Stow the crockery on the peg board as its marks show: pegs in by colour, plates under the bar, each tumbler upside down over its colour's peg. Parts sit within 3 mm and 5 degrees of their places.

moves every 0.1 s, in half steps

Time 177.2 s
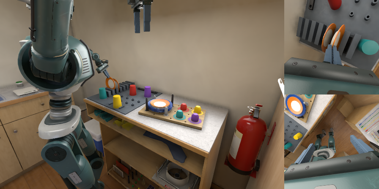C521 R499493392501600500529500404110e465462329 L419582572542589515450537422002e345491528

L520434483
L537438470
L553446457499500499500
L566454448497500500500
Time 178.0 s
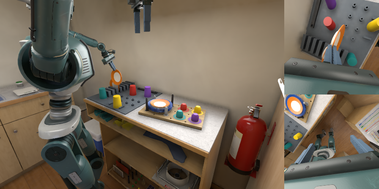C521 R499494392501600500529500404110e465462329 L440563555540591508451529418002e351485530

L533506468467492504500
L532510470465492504500
L533510468463492505500
L535510467465490504500
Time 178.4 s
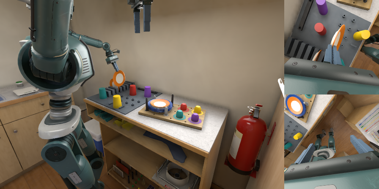C521 R499493392501600500529500404110e465462329 L447565549537592487456505410002e357492537

L537512467465490504500
L539512465466488502500
L540512464466488502500
L543512464466486502500
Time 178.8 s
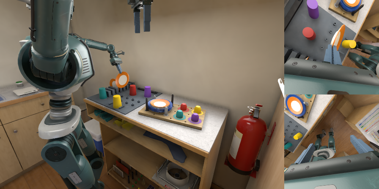C521 R499494392501600500529500404110e465462329 L455567541537587468464481409002e363501544

L547512463466484502500
L550514460467484501500
L553514457467482501500
L556514457469482502500
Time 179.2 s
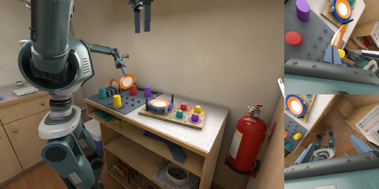C521 R499494392501600500529500404110e465462329 L465570533541578452475459412002e371511548

L559516454470480504500
L563518453472480505500
L565518452472478505500
L567518452472478505500
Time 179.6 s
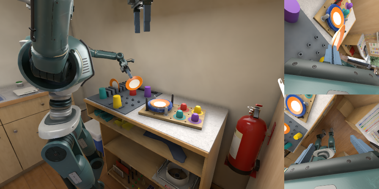C521 R499494392501600500529500404110e465462329 L478574523546568443490440420002e379524551

L570520449472478508500
L575522448473478509500
L576522446473476509500
L577522445473476512500
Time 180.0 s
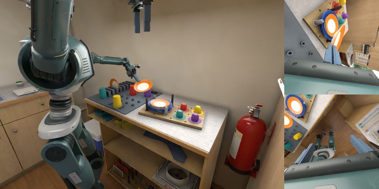C521 R499494392501600500529500404110e465462329 L494579512552559438507426434002e391538550

L579522444473478512500
L579524444473478512500
L576528446474478514500
L569532450476480512500
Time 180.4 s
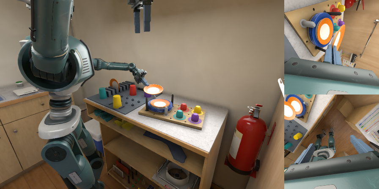C521 R499494392501600500529500404110e465462329 L509584501556553436522417449002e406549545

L555540459481484510500
L537552472487490507500
L520558486493494504500
L507558496
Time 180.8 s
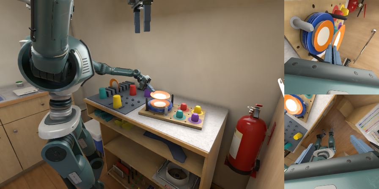C521 R499494392501600500529500404110e465462329 L519593494558549436532413462002e414557539

L501546501
L499532501
L500518500
hold
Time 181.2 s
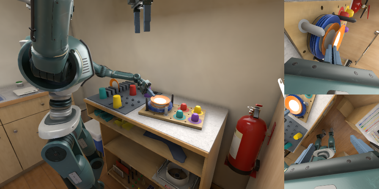C521 R499494392501600500529500404110e465462329 L519602493559549436533413463002e414561536

hold
hold
L499504501
L500508500
L499512499
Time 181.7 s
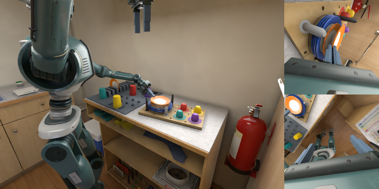C521 R499494392501600500529500404110e465462329 L520603493559549436533413463002e414562536

L499512499
L499510501
L500506500
hold
